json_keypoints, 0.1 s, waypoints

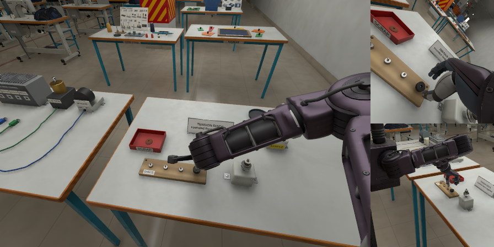R 459 -7 79, 0 0 -100, 100 0 0, 37, tips 12 15 104, 20 64 106, 5 64 105, -9 34 55, -18 33 50. Base. Camera 135 7 539, 74 6 -67, 9 -100 0
{"arm": {"points": [459.4, -6.6, 198.7, 430.7, -7.0, 78.8, 487.5, -7.3, 78.6], "thumb": [12.3, 14.7, 104.2], "index": [19.8, 63.8, 105.6], "middle": [5.1, 64.2, 105.2], "ring": [-8.6, 34.1, 55.2], "little": [-18.1, 32.8, 49.8]}, "base": [0.0, 0.0, 0.000]}

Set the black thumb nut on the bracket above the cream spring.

{"arm": {"points": [458.8, -6.4, 179.3, 430.3, -6.5, 59.3, 487.3, -5.9, 59.3], "thumb": [12.5, 14.4, 105.0], "index": [19.8, 63.9, 105.6], "middle": [5.0, 64.6, 105.1], "ring": [-8.7, 34.1, 54.5], "little": [-17.9, 32.8, 49.6]}, "base": [0.1, 0.0, 0.000]}
